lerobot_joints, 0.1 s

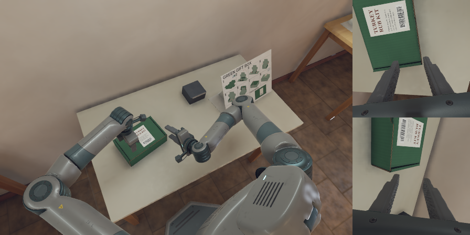R joints 57 34 -93 138 -1 -104 2, 551 -119 170, 83 0 -56, 56 0 83, 50. L joints 88 26 -95 100 86 -84 -16, 602 82 194, 2 0 -100, -100 0 -2, 50. Torso joints 767. Base. Camera 161 203 1149, 38 -35 -85, -63 -78 4
{"right_j1.pos": 56.8, "right_j2.pos": 34.1, "right_j3.pos": -92.5, "right_j4.pos": 138.3, "right_j5.pos": -1.0, "right_j6.pos": -104.3, "right_j7.pos": 1.6, "right_grip.pos": 39, "left_j1.pos": 88.4, "left_j2.pos": 25.8, "left_j3.pos": -95.2, "left_j4.pos": 99.8, "left_j5.pos": 86.3, "left_j6.pos": -84.0, "left_j7.pos": -15.9, "left_grip.pos": 39, "t1.pos": 767.3, "forward.pos": 0.0, "left.pos": 0.0, "turn_left.pos": 0.0}

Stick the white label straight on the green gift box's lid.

{"done": true}
